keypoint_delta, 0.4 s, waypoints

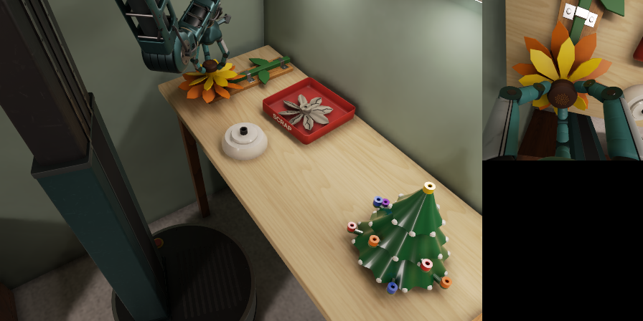R -139 690 1062, 0 100 0, 27 0 -96, 43, tips 0 -30 152, 25 15 151, -26 15 152. Base. Camera 805, -4 73 68, 100 6 0

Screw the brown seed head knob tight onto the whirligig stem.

R499500501500501506501500493t500496500i503502500m497501500 B500500500
